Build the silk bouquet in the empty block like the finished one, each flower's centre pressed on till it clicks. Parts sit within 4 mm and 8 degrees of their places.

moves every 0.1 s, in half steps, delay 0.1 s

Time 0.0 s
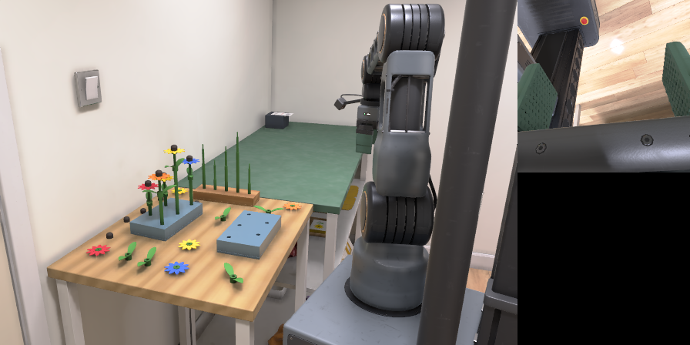C518 R571571531500600499554500584094e562499450

hold
R500494500
R500482500e500482500
R500464500e500464500
R500452500e500456500
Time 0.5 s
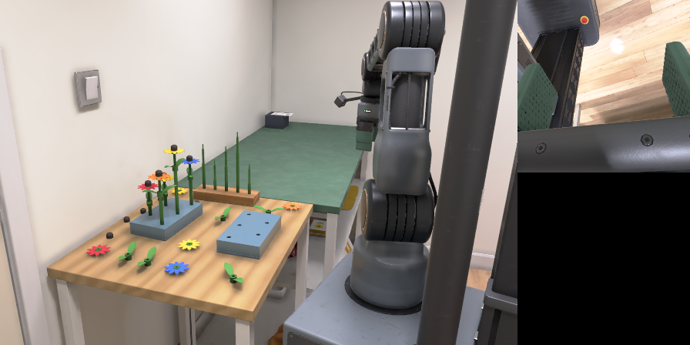C518 R571568531500600499554500584094e562498450

R500450500e501458498
R500452500e500458500
R500458500e500458500
R500462500e499460502
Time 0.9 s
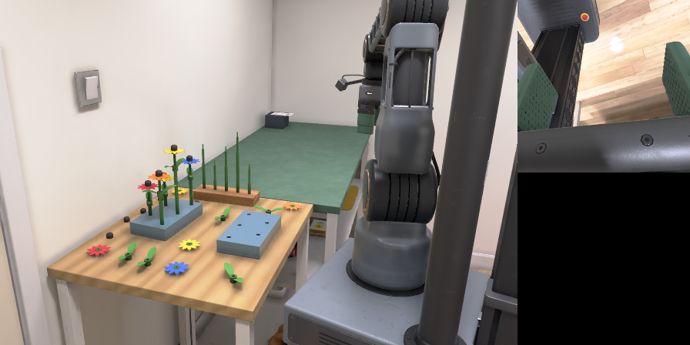C518 R571558531500600500554500584094e561488450

R500470500e501460503
R500484500e501472504
hold
hold
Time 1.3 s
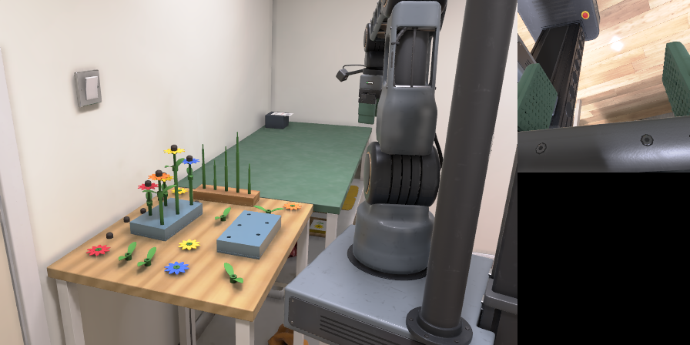C518 R571553531500600499554500584094e562480450

hold
hold
hold
B498500496
B495500486
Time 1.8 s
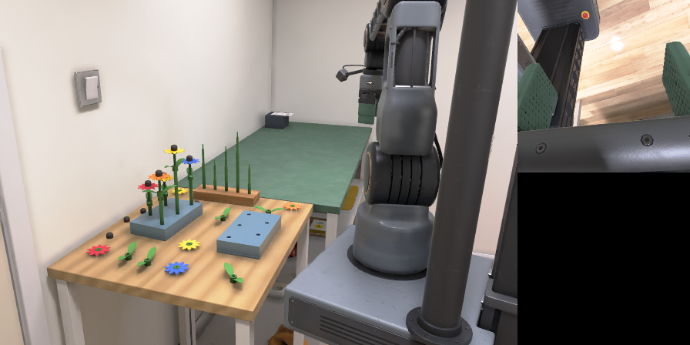C518 R571553531500600499554500584094e562480450

B490500473
B485501461
R503500499 B481501452
B477501444
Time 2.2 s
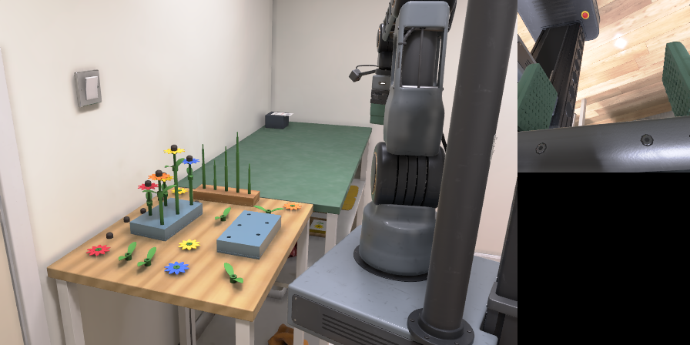C518 R581553529500600499560500580094e566480449

B475501437
B472502430
R503500499 B470502425
B469502423
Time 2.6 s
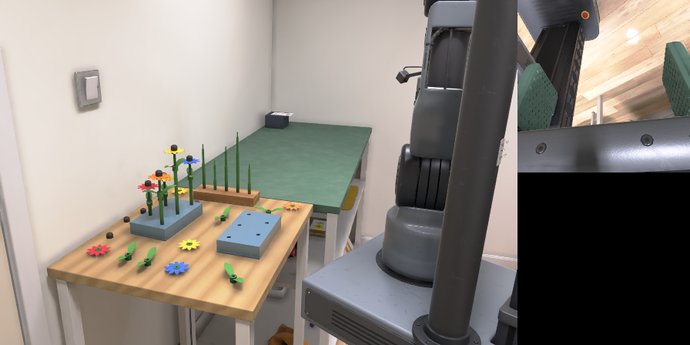C518 R608553519500600499574500568094e578480443

B469502423
B469502422
B470502425
B472502429
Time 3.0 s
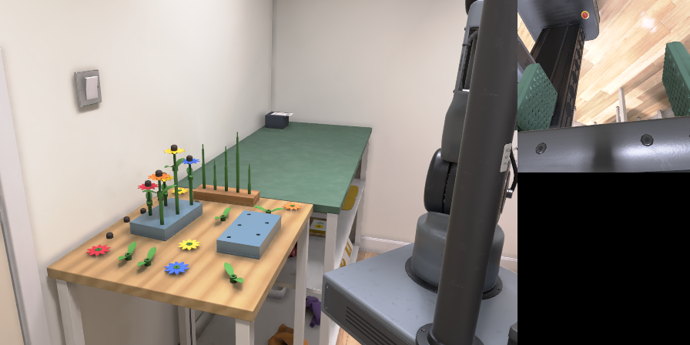C518 R639553500500600499587500549094e591480433

B474502436
B477502444
R499498502 B480501453
B484501462
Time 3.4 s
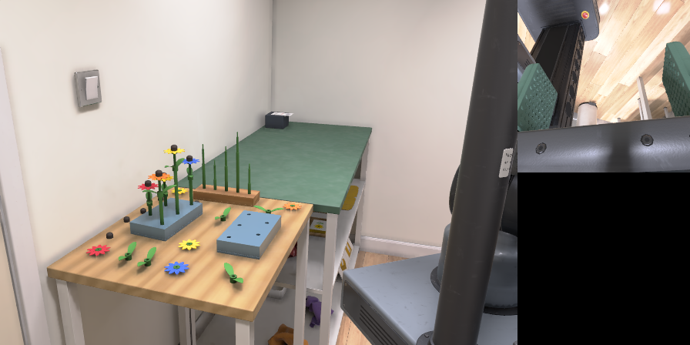C518 R660553478500600500595500530094e601480422

R497500501 B489501473
B494501484
R499500504 B499501494
B507501497
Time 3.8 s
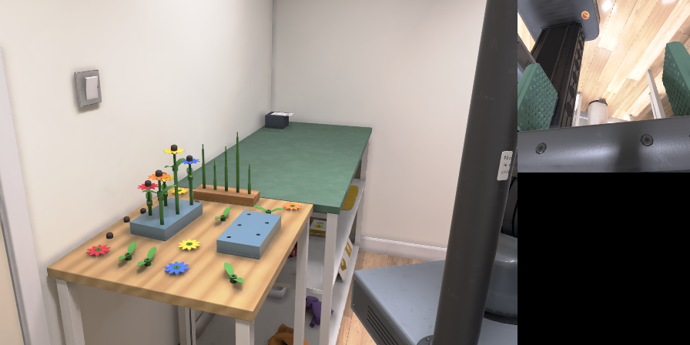C518 R668553467500600500598500522094e604480417

B517500495
B528500490
B538500485
B546500483
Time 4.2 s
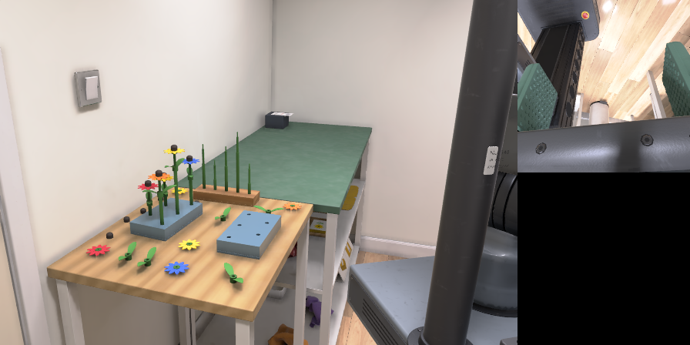C518 R667553473500600500598500521094e603480423

B553499480
B560499478
B565499478
B567499479
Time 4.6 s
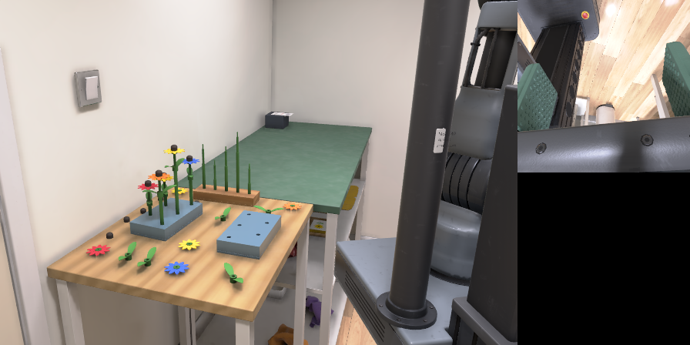C518 R667553491500600500599500516094e600480445

B567498478
B566498478
B563498480
B560499483
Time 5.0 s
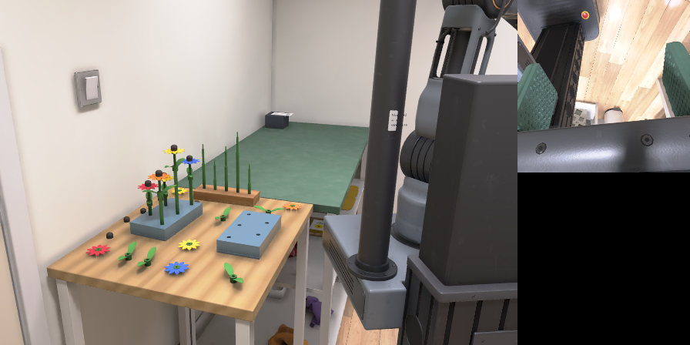C518 R667553516500600499600500509094e597480473

B553499485
B546499486
B537499488
B527499493
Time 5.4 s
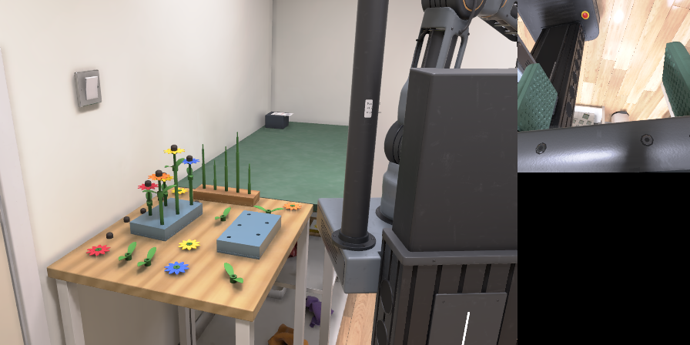C518 R668553535500600499600500505094e596480496

B517499497
hold
B501499507
B499499516
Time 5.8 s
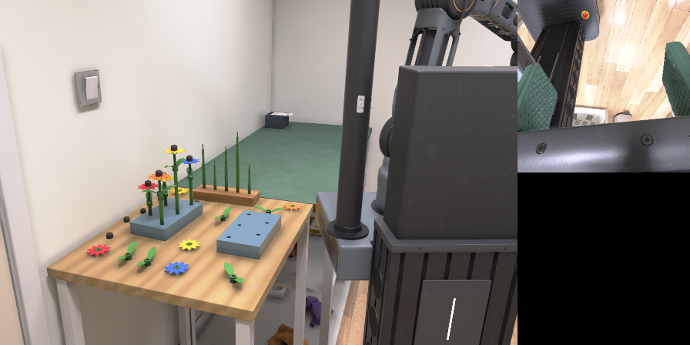C518 R669553542500600499600500503094e596480504

B499499527
R497500501 B500499536
B500499546
R499500502 B500499554
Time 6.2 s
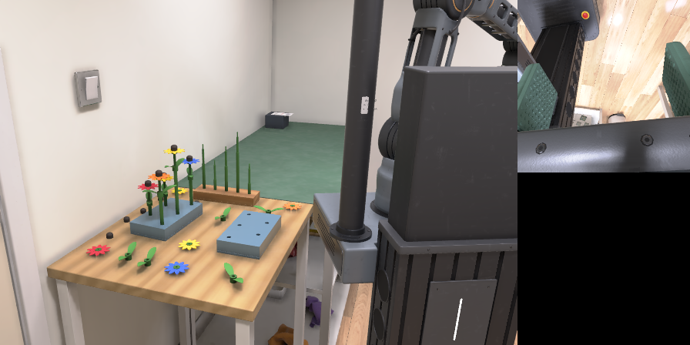C518 R665553547500600500600500510094e595480504

R499500502 B499499561
B500499566
B500499572
B500499576
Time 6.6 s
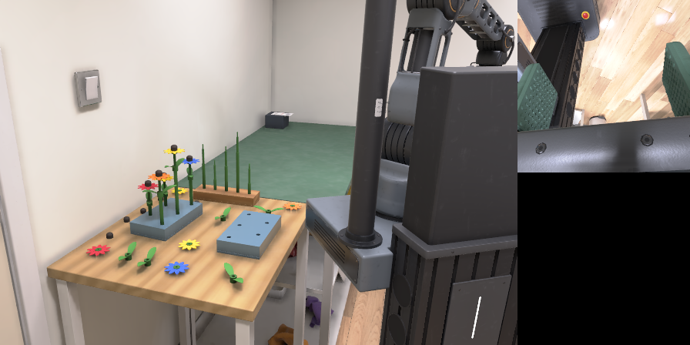C518 R652553560500600499596500527094e591480505

B499499579
R500500500 B500499581
B500499582
B500499581
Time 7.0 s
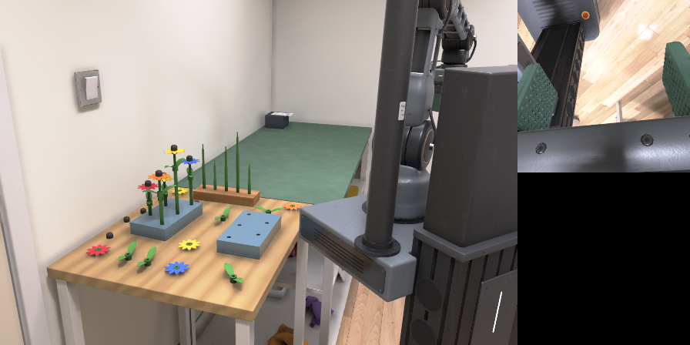C518 R633553573500600499587500549094e586480505

B500499579
B500499574
B500499570
B501499563
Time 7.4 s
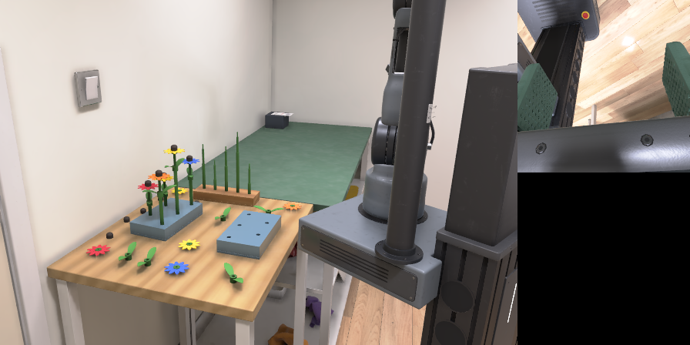C518 R610553581500600499573500568094e581480504

B501499555
B500499549
B500499540
R503500499 B501499530
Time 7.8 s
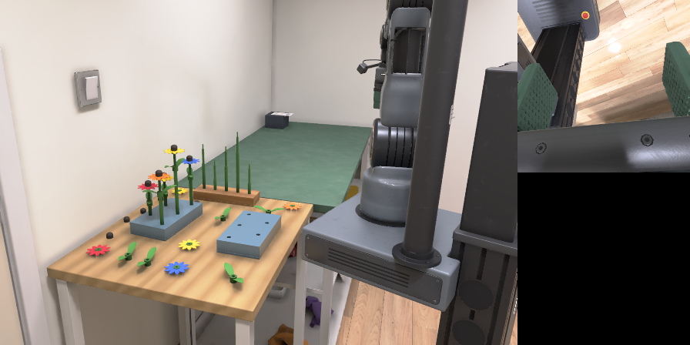C518 R593553583500600499560500580094e577480503

B501499520
B500499511
R503500499
hold
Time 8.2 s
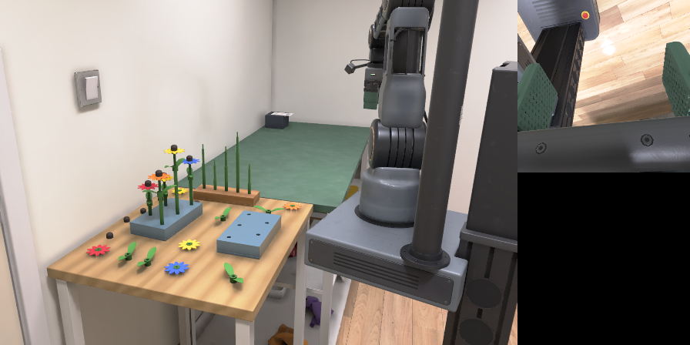C518 R586553583500600499555500584094e576480502

hold
hold
R498500499500500500460 B500500500
R485500501500502500460
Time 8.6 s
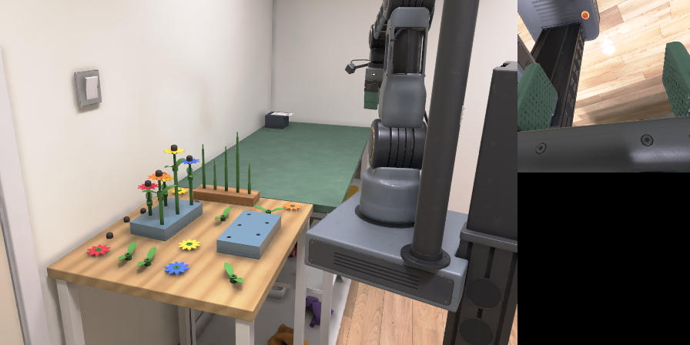C518 R587553583500600499555500584094e576480502

R465500505499506497460
R433504509497514497500
R409510513497522497460
R394514514496528494460
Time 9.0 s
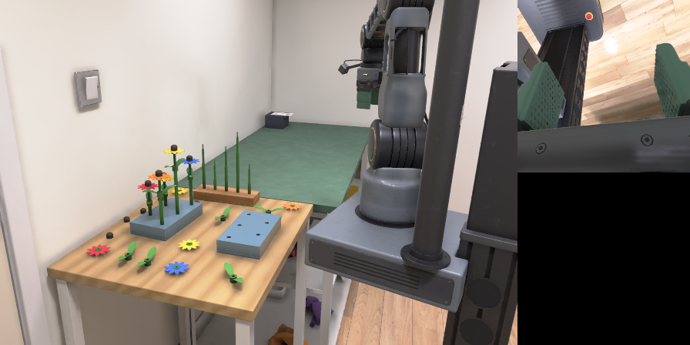C518 R579553584502600498559500581076e575480503

R387518514494534494460
R385520513491538495464
R386520511491540495500
R386520511489542494500
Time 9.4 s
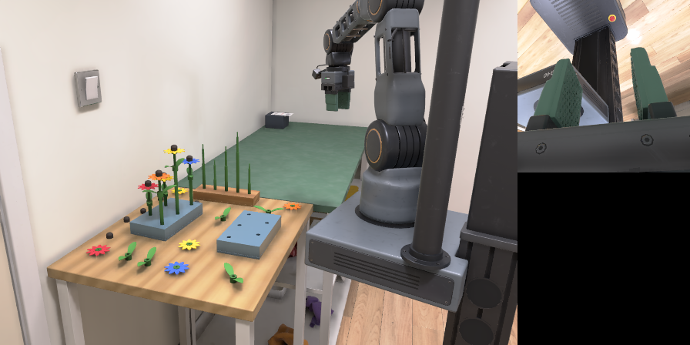C518 R555557587506600493577500564040e570482511

R386520511489542494500
R387522510489544496500
R387522508489544496500
R387522508490542499500
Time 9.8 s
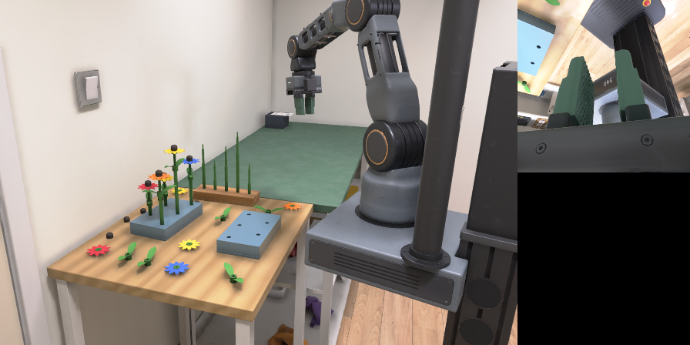C518 R531561589507598484593499537022e560488523

R385524507489540501500
R386524505489538501500
R385524503489536501500
R387524501491532501500
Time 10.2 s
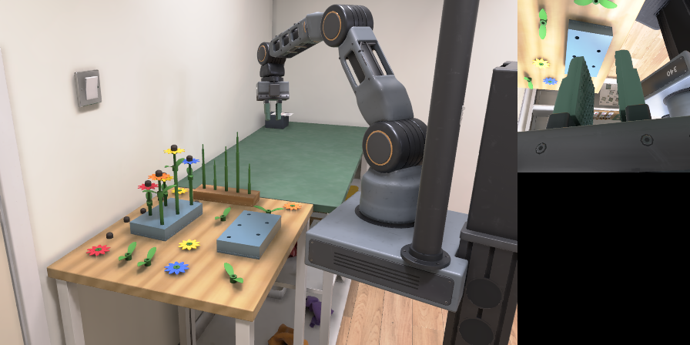C518 R506566590503597474600499508022e548497533

R397524498493526502500
R422518499496518501500
R450510498497510501500
R477504500
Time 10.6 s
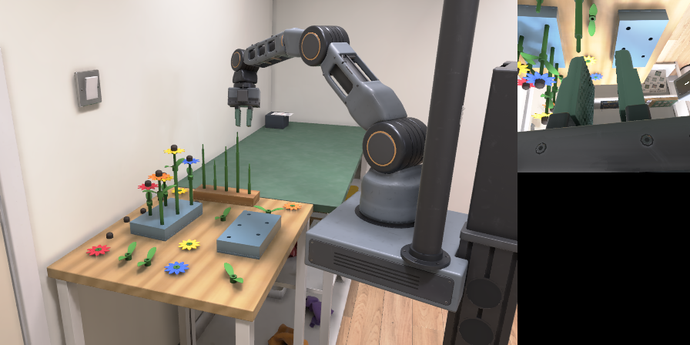C518 R485571590498595469599499488022e537509539

hold
hold
hold
R500520500
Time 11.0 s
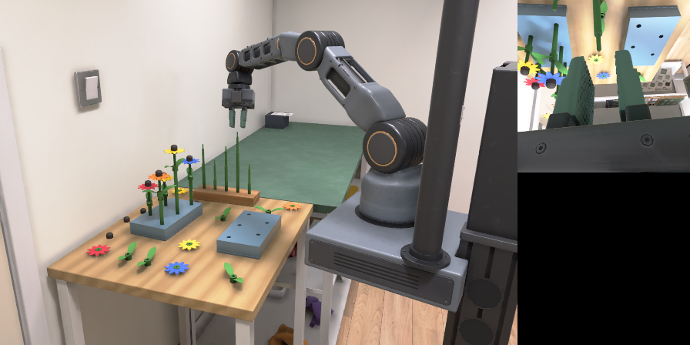C518 R482571590496595469599499487022e536510540

R499542502500502500500
R499560504
R499564502
R500552500
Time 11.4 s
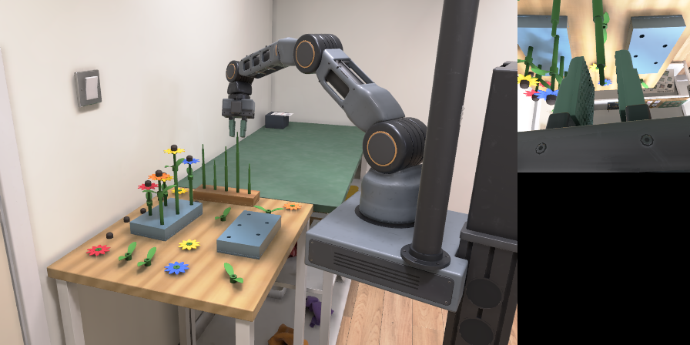C518 R482581590496595469599499486022e535512541

R500534500
R500514500
R500504500
hold
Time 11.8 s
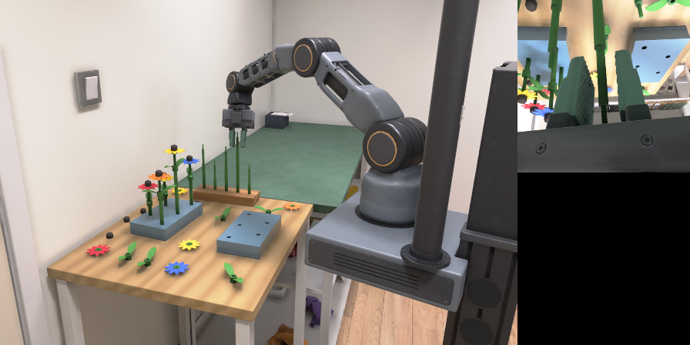C518 R482587590496595469599499486022e534515542

R500500500500500500478
hold
hold
hold
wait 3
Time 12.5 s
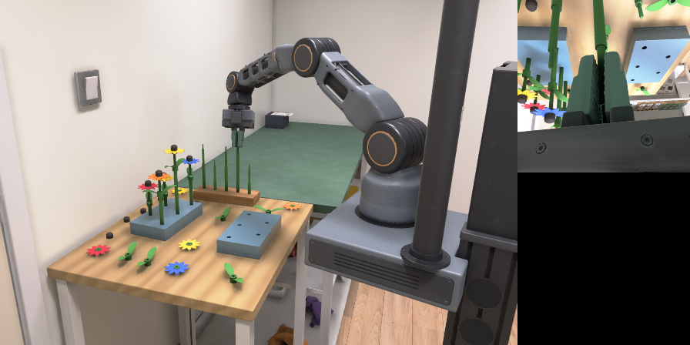C518 R482587590496595469599499486006e534515542

hold
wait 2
R500486500
R500468500
R501450498
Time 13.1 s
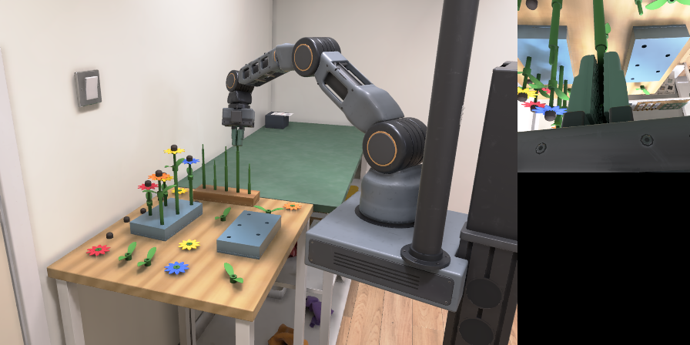C518 R482585590496595469599500486006e534514542

R500442494500502500500
R497448472500508500500
R496464444500516500500
R499474417500526500500
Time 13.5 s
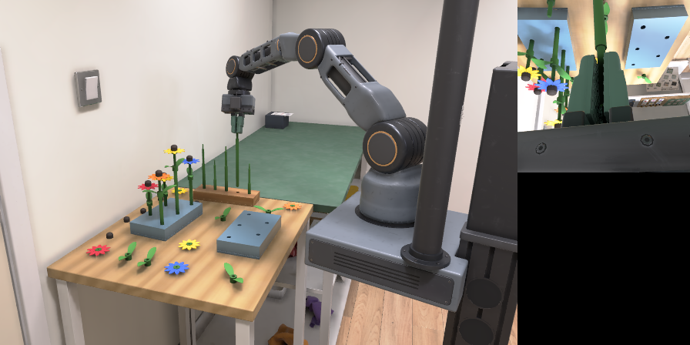C518 R481574586495595469598500482006e536509538

R502480401500536500500
R504490398500542500500
R506498398498544499500
R507506399498546499500
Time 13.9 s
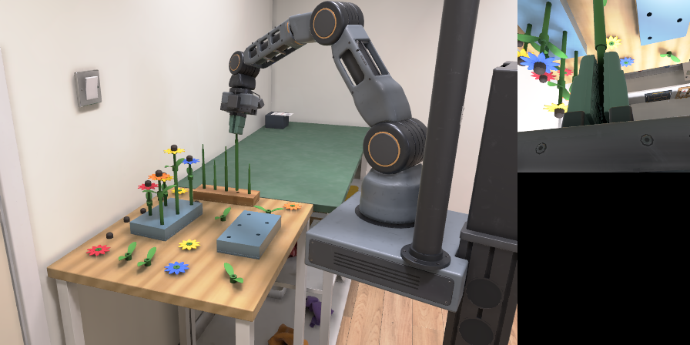C518 R482571565487595473590500455006e543494524

R511512400500546500500
R514514399500546500500
R514516399497544501500
R512516403497538501500
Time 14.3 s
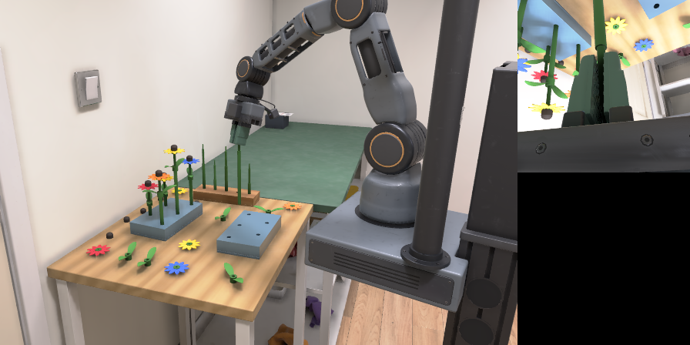C518 R484574543478595479569500428006e552485509

R514514412500530500500
R510510436500518500500
R507506462498510499500
R501502484
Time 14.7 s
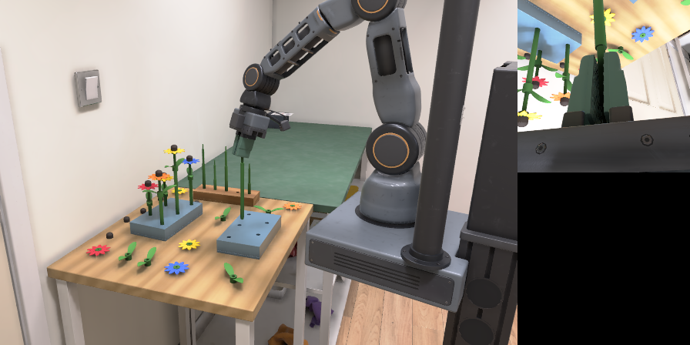C518 R486576527474595484554500416006e560481500

R501500492
R499498497500500500500
R500500500
hold
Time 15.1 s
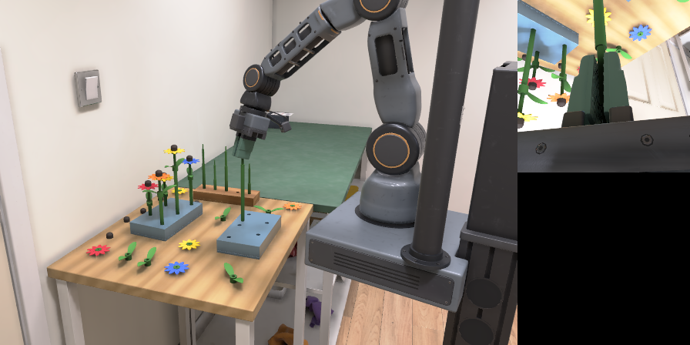C518 R486576525474595483553500415006e561481499

R500500500
hold
R496502501
R491504501
R489504501
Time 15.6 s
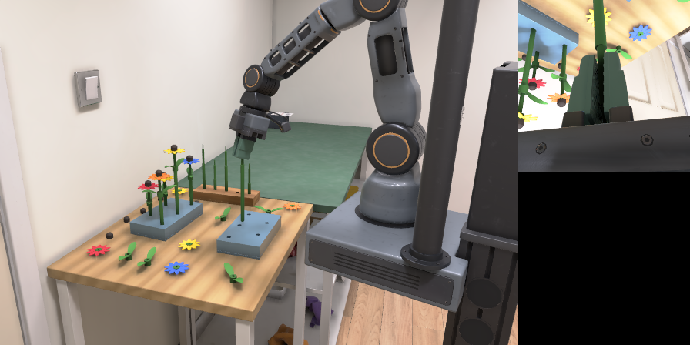C518 R486577525474595483553500415006e560481499

R492506499
R494508500
R497510501
R500512500
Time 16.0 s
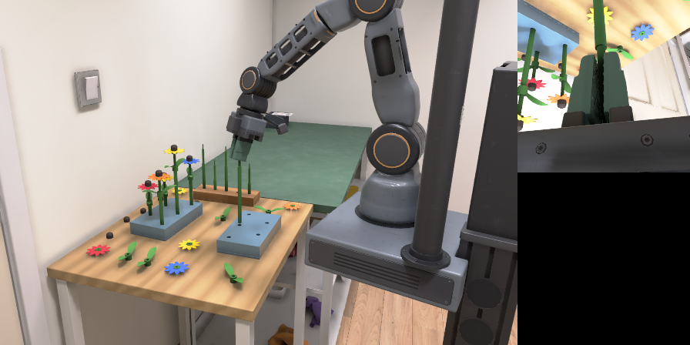C518 R484578525474595483553500415006e558482500

R500512500
R500512500
R500512500
R500510500
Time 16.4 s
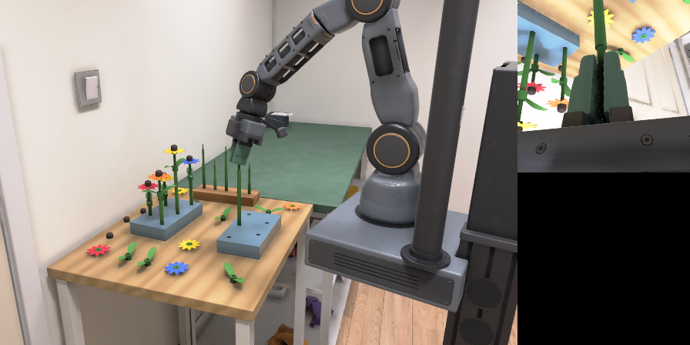C518 R484581525474595483553500415006e557482501

R500510500
R500512500
R502512501
R500510500
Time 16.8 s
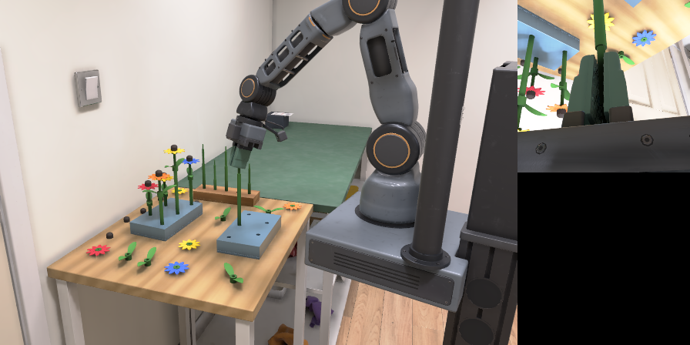C518 R484583525474595483553500415005e555483501

R500510500
R500512500
R500512500
R500508500
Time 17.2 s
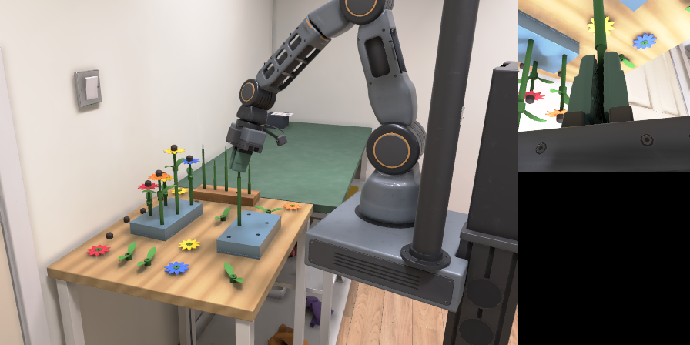C518 R484586525474595483553500415006e554483502

hold
hold
R500500500500500500512
hold
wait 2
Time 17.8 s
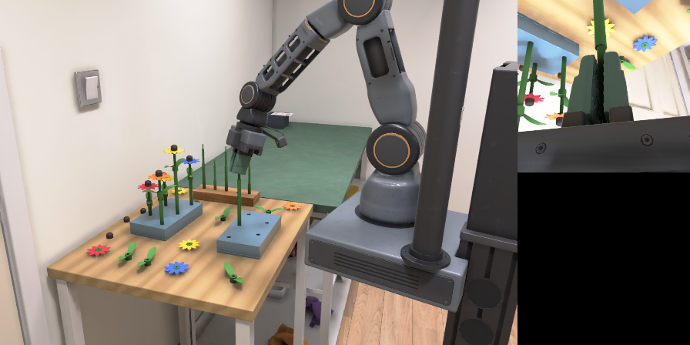C518 R484587525474595483553500415006e553483502

hold
hold
hold
hold
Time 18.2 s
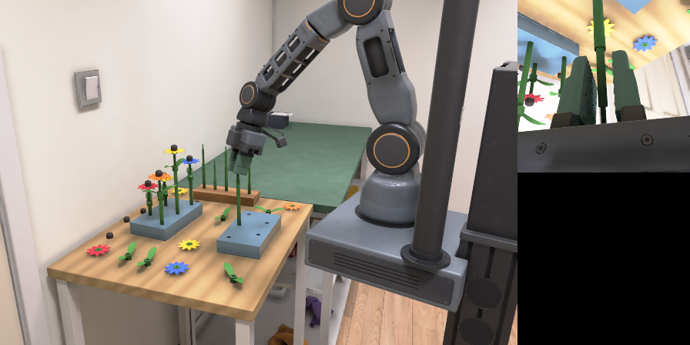C518 R484587525474595483553500415018e553483502

hold
hold
hold
hold
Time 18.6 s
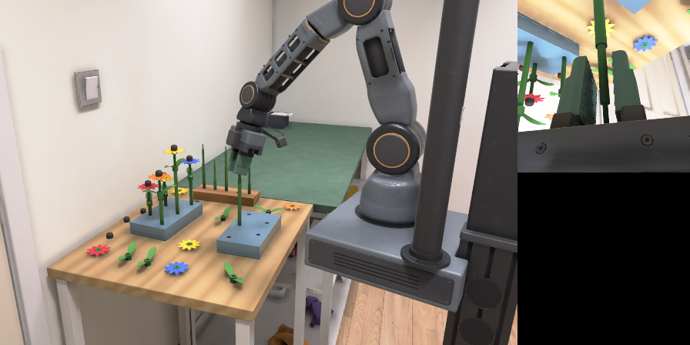C518 R484587525474595483553500415018e553483502

hold
hold
hold
R500484500
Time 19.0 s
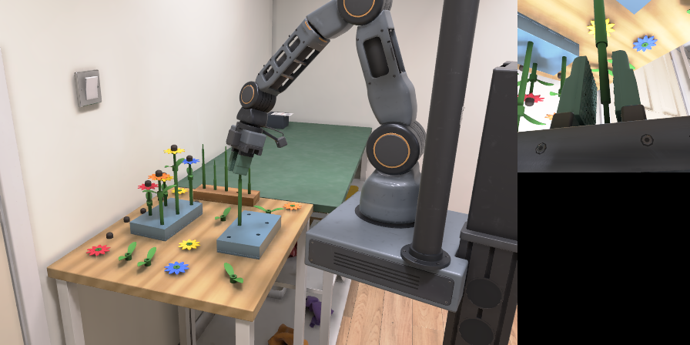C518 R484587525474595483553500415018e553483502

R500468500
R500446500
R499436504
R495448521500502500500
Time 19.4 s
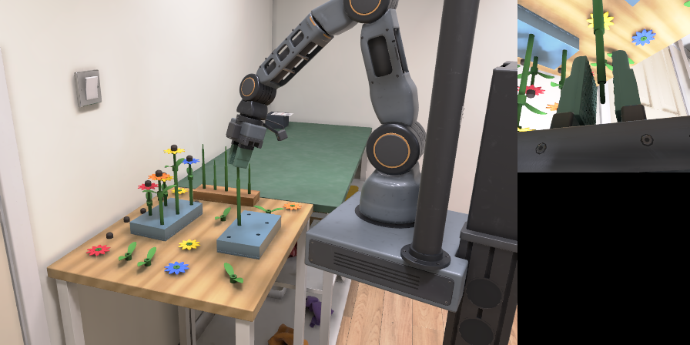C518 R484580525474595483553500415018e557482500

R487470544500504500504
R475484574501508498500
R463492595501510496500
R455500605501512496500
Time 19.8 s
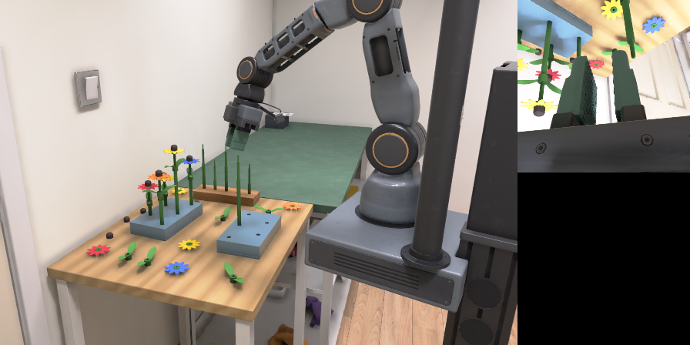C518 R481572534474595485550500414018e557482502

R452508608503514497500
R450514608503518497500
R449520605503518497500
R447524604503518497500
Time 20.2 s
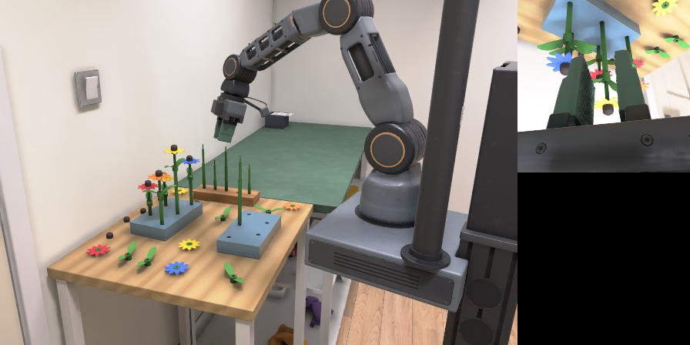C518 R471573557475596488541499409022e544490515

R445528604503518497500
R447530604501516496500
R451530604501516496500
R459528600503514499500
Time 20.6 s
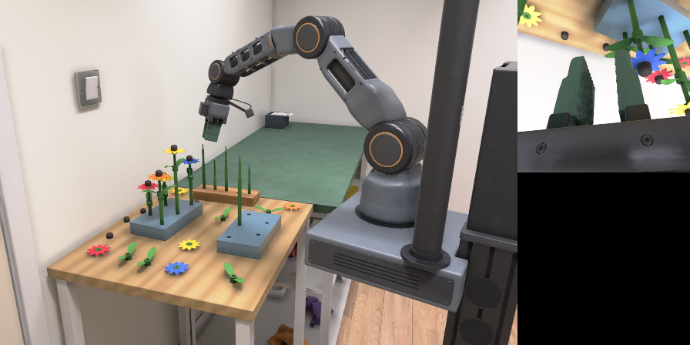C518 R460579580477597492529499404022e531505529

R465524589503510499500
R476516568
R486510542502504501500
R493502519
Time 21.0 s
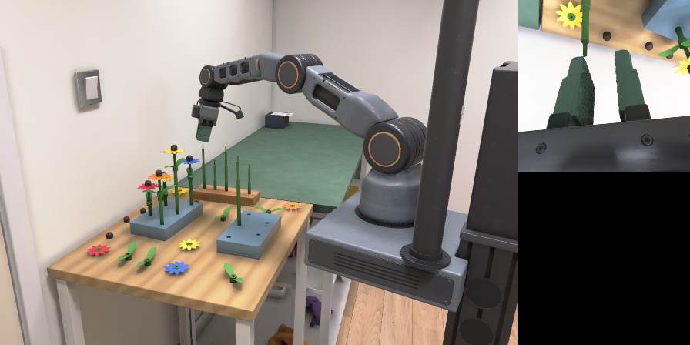C518 R453584599479598495522499402022e523527541

hold
hold
hold
hold
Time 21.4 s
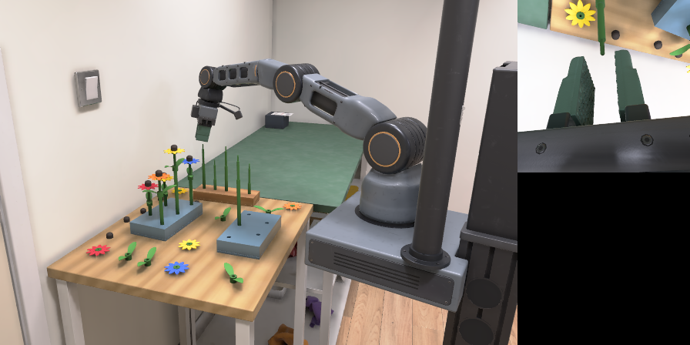C518 R452584601478598496520500402022e522531543

hold
R500520500
R500540500
R500558500
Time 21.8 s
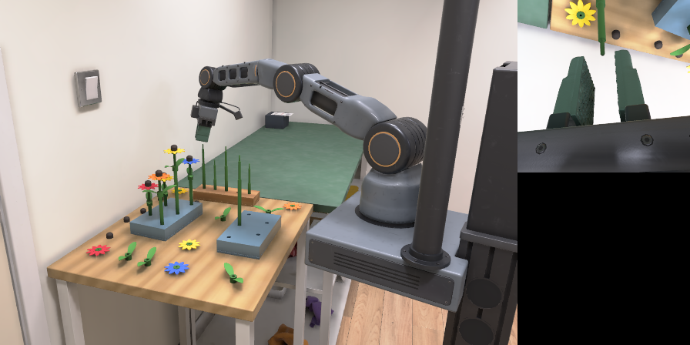C518 R452585601478597496520500402022e522531543

R500562500
R501552498
R500532500
R500516500
